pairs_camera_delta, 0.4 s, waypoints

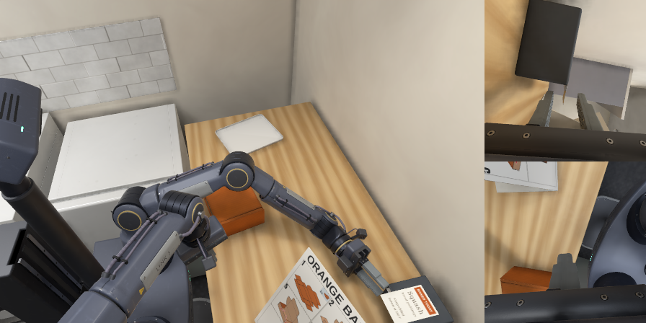R -76 238 795, 19 64 74, -83 51 -22, 0. L 361 329 846, 52 61 -59, 4 -71 -70, 34. Base. Camera 933, -6 -70 -72

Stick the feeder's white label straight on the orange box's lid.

R: position x=+0 y=+0 z=+0 grip=+1 | L: position x=+6 y=+18 z=-20 rotation rx=+0.0 ry=+0.1 rz=+0.1 | base forward=+0 left=+0 turn_left=+0.0
